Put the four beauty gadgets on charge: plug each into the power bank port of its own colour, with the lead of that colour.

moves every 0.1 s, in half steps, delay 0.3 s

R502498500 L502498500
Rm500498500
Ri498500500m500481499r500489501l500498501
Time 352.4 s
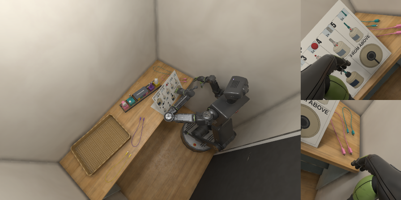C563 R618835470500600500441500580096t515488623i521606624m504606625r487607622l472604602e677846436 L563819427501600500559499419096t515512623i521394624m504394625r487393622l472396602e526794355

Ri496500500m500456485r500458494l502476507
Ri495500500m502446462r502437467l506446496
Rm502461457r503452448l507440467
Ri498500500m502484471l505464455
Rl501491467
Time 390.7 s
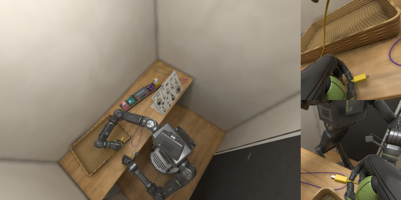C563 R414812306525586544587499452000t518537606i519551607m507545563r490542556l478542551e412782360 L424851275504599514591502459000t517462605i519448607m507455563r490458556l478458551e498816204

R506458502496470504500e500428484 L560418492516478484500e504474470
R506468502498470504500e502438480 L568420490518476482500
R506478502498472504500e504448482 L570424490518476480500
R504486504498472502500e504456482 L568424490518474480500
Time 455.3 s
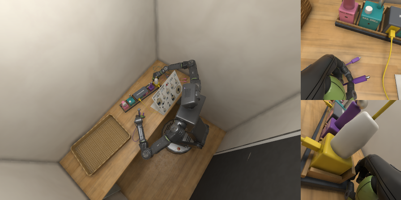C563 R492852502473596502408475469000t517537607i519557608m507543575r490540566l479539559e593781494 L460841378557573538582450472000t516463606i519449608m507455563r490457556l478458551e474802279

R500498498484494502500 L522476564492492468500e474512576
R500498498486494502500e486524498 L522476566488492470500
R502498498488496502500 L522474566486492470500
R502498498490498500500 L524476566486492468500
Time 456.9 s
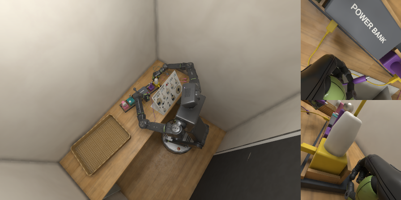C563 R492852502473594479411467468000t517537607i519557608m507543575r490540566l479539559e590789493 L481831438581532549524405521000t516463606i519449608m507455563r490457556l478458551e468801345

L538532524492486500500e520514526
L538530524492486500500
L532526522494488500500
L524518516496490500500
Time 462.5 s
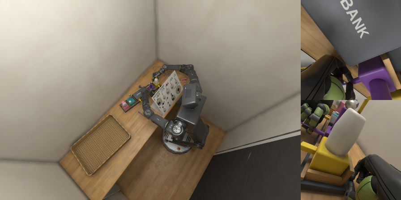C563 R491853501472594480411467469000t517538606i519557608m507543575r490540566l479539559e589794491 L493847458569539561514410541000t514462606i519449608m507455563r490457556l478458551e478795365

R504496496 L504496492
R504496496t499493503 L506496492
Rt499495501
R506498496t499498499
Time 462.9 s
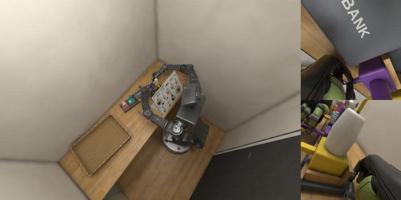C563 R491853501473594480411468468000t518535606i519557608m507543575r490540566l479539559e589793492 L493847458569539562514410541000t514462606i519449608m507455563r490457556l478458551e477795364

Rt500499498
Rt500501498
hold
Rt500505500
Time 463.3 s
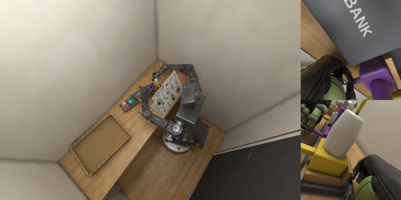C563 R491853501473594479411467468003t517532607i519557608m507543575r490540566l479539559e589793492 L493847458569539562514410541000t515462606i519449608m507455563r490457556l478458551e475795363

hold
Rt500504500
Rt500502501 Lt505487492i503512491m500500501l500500501
Lt504495496i501502496m500501505r500501502
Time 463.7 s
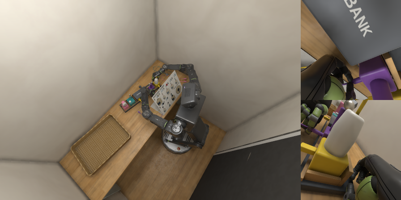C563 R491853501473594479411467468000t517535605i519557608m507543575r490540566l479539559e590793492 L493847458569539561514410541000t515462606i519449608m507455563r490457556l478458551e475795363

Lt503505499i499490499m500501508r500502505l500501504
Lt502509501i498487500m500501506r500502509l501502505
Lt502510503i498487501m500500506
Lt501505501i499494501m500500502l500500502
Lt500501500m500500503r500500502l500500502
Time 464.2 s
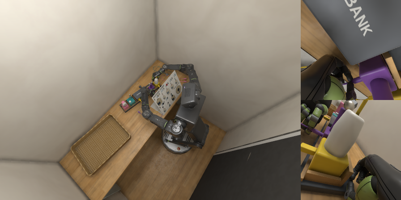C563 R491853501473594479411467468000t517537606i519557608m507543575r490540566l479539559e590793492 L494847458569538561514410541000t516463605i520446606m507457568r490459558l478459553e476795363

hold
Li500501500
Ll500500501
L500496494
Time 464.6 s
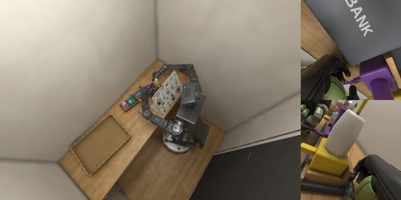C563 R491853501473594479411467468000t517537606i519557608m507543575r490540566l479539559e590793492 L493847458569539561514410541011t518471607i518434608m507457574r490460566l478460557e475795362

L496494490
L490488484l501501501
L486484474
L478476458502502502500
L472468444506504506500
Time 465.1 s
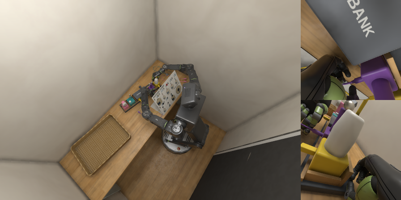C563 R491853501473594479411467468000t517537606i519557608m507543575r490540566l479539559e590793492 L493846457569539561514410541010t517471607i518435608m507457574r490460566l478460559e475795362

L466462430512506514500
L462458418518508522500e454478404
L460458412520510526500e458472396
L458464410518510528500e468472396
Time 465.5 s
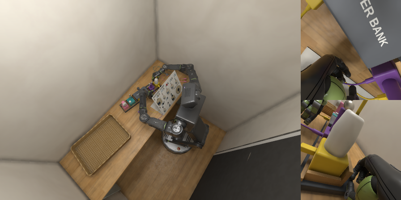C563 R491853501473594479411467468000t517537606i519557608m507543575r490540566l479539559e590793492 L488841447569539561518409538010t517471607i518435608m507457574r490460566l479461559e469794353

L454476412514508530500
L450490414510504534500
L448500416508500536500
L446504418506500536500
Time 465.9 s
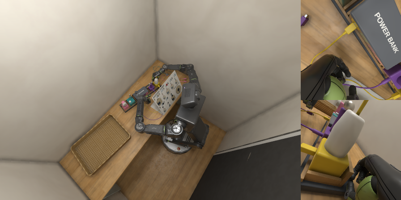C563 R491853500473594479411467468000t517537606i519557608m507543575r490540566l479539559e590793492 L478834429564544563538411524010t517471607i518435608m507457574r490460566l479461559e460789330

L446504418504500538500
L446506418504498538500
L450506422504496536500e516490420
L458506430502496536500e516488436
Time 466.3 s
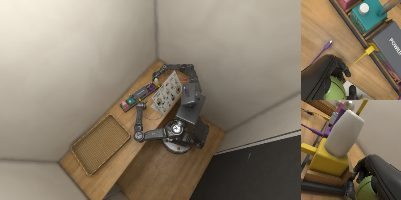C563 R491853501473594479411467468000t517537606i519557608m507543575r490540566l479539559e590793492 L466835411551556565561423519010t517471607i518435608m507457574r490460566l479461559e459785310

L468508444496494534500
L480510460490488532500
L490510474488484532500
L494510482486484532500
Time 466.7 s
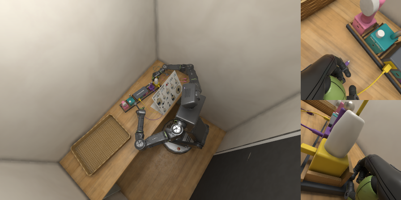C563 R491853500473594479411467468000t517537606i519557608m507543575r490540566l479539559e590793492 L455837396532567567579442520010t517471607i518435608m507457574r490460566l479461559e463783293

L496510482486484532500
L496510482486484532500
L494510482486484530500
L494510482486484530500
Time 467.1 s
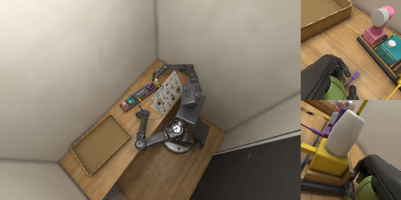C563 R491853501473594479411467468000t517537606i519557608m507543575r490540566l479539559e590794492 L452839390508578562587464533010t517471607i518435608m507457574r490460566l479461559e463784293

L496510484488486528500
L498508486490488524500
L498506488492490518500e496506528
L498504490494494512500
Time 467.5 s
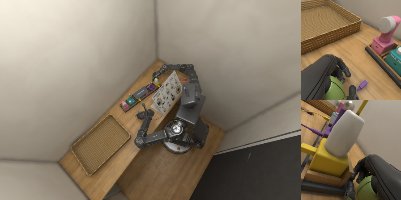C563 R491853500473594479411467468000t517537606i519557608m507543575r490540566l479539559e590794492 L450842386483583553588488546010t517471607i518435608m507457574r490460566l479461559e461787299

hold
L500500496498498502500
hold
hold
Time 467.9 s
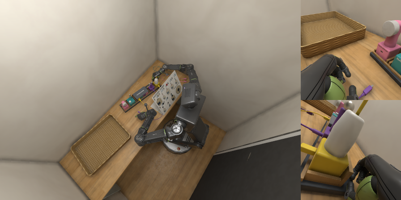C563 R491853501473594479411467468000t517537606i519557608m507543575r490540566l479539559e590793492 L448844384470583548586501551010t517471607i518435608m507457574r490460566l479461559e461789305

L502506502t500499500i500501500
L506516510502498500500
L510530520500496500500
L510542528500494500500
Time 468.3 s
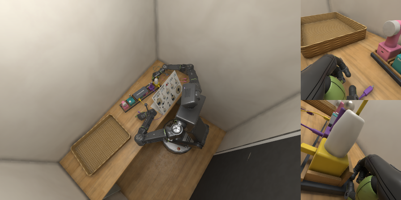C563 R491853501473594479411467468000t517537606i519557608m507543575r490540566l479539559e590793492 L448844384470583547586502552010t517471607i518435608m507457574r490460566l479461559e461789305

L506548528
L502546522500496500500e514548524
L500536510500498500500e514542508
L500522500e512530500
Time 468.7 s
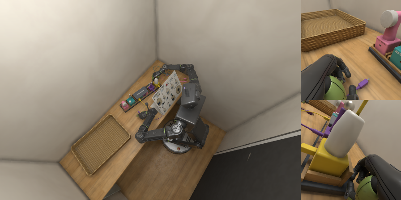C563 R491853501473594479411467468000t517537606i519557608m507543575r490540566l479539559e590793492 L450851390468583546584502554009t518470607i518436608m507457574r490460566l479461559e461794311

L500510498e508520496
L500504498e506516496
L500502498
hold
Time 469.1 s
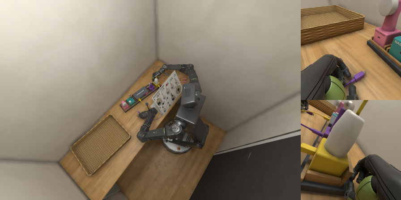C563 R491853500473594479411467468000t517537606i519557608m507543575r490540566l479539559e590793492 L450859392468583546583502555009t518470607i518436608m507457574r490460566l479461559e464802314

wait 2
Lt500496500i501505500
hold
L502502498t500496500i501505500
L500506498i500505500e506512498
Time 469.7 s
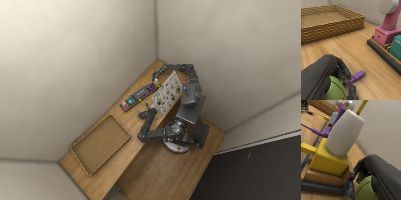C563 R491853501473594479411467468000t517537606i519557608m507543575r490540566l479539559e590793492 L450859392468583546583502555009t518470607i518436608m507457574r490460566l479461559e465804314

L500508498t500498500i500505500e508518496
L500508498t500498500i500505500e508518496
L502498496t500497500i501505500e498496502
Li500500499
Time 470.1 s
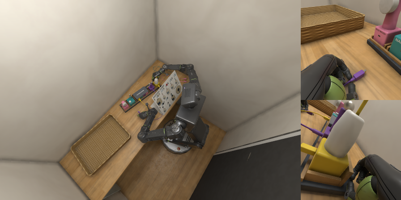C563 R491853501473594479411467468000t517537606i519557608m507543575r490540566l479539559e590793492 L450860392468583546583502555001t518466607i519442608m507457574r490460566l479461559e465805314

Lt499496499i500499499
Lt500495499
hold
L500498498t500496500
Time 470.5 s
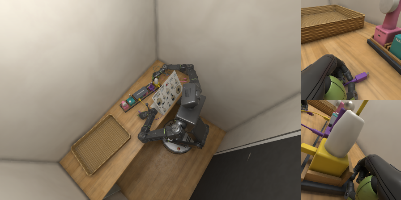C563 R491853501473594479411467468000t517537606i519557608m507543575r490540566l479539559e590793492 L450860392468583546583502555000t518464607i519446609m507457574r490460566l479461559e465806313

L500500498t500498498i501503498
L500502498t501493495i502509495m500500497r500500497l500500498
L500504498t502488492i503513492
L502504498t502486491i503514491m500500497r500500497l501500497
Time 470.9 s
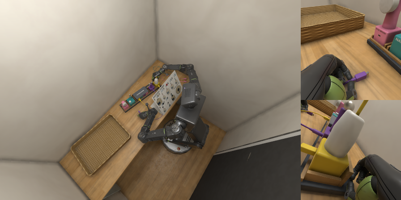C563 R491853501473594479411467468000t517537606i519557608m507543575r490540566l479539559e590793492 L450860392468583546583502555000t518460607i519444608m507457574r490460566l479461559e465806313

Lt502487493i503512493m500500497r500500497
Lt501488493m500500497r500500497l501499497
Lt502488493m500500497r500500497
Lt502487492i503512492m500500497r500500497l500500498
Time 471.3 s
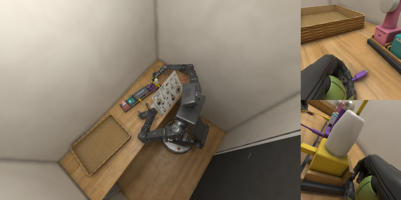C563 R491853500473594479411467468000t517537606i519557608m507543575r490540566l479539559e590793492 L449860392468583545583502555000t518459605i519447607m507457571r490460564l479461557e465806313

L502498498m500500497r500500497l500500498
L502486498m500500497l500500498
L502480498t502489494i502511494m500500497r500499498l500499498
Lt501493496i501507496r500499498
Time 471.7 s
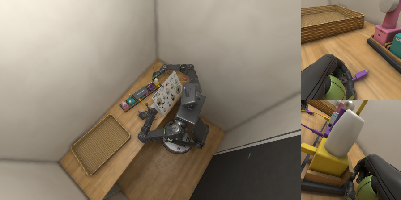C563 R491853501473594479411467468000t517537606i519557608m507543575r490540566l479539559e590793492 L450860392468583545583502555000t518459605i519447607m507457567r490460560l479460554e465806314

L500494498t501495498i501505498m500499498l500499499
Lr500499499
Lm500499499l500499499
Lt501494497i501506497r499499499
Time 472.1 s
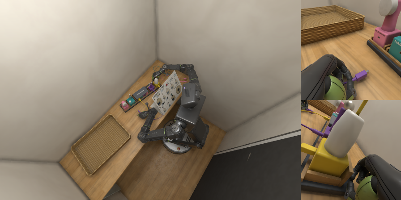C563 R491853501473594479411467468000t517537606i519557608m507543575r490540566l479539559e590793492 L450858392468583546583502555000t517459605i519447607m507456564r490459557l479459552e465805313

L500500498t501495497i501505497m500500501r499499500l500499500
L500504498t501501499i500499499m500501504r500500503l500501501
L502508498t500508502i499492500m499499507r500501508l500501504
Lt500510501i498490500m499501510r500500506l501502505
Lt500509500i499491500r500500503l500501504
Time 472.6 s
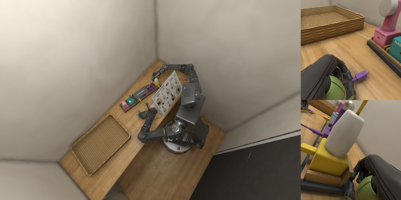C563 R491853501473594479411467468000t517537606i519557608m507543575r490540566l479539559e590793492 L450858392468583546583502555000t517459606i519447608m507455563r490458556l478458551e465805313

Lt500504500i499496500m500501504r500500502
Li500499500r500500502l500500502
Lr500500502
Lr500501501l500500502
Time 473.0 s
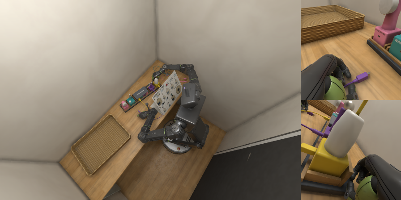C563 R491853501473594479411467468000t517537606i519557608m507543575r490540566l479539559e590793492 L450859392468583546583502555007t517469606i518437608m506457573r490459563l478460556e465806313

Lr500501501
Ll501500501
L500496496
L500490496l501501501
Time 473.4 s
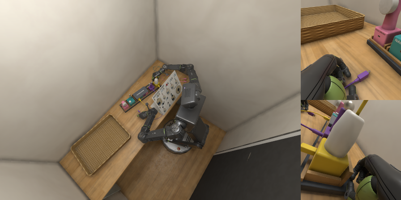C563 R491853501473594479411467468000t517537606i519557608m507543575r490540566l479539559e590793492 L450859392468583546583502555009t517470607i518436608m506457574r490460566l478460558e465806313

L502480496
L504468496
L510460490e492480496
L520460482
L522466478
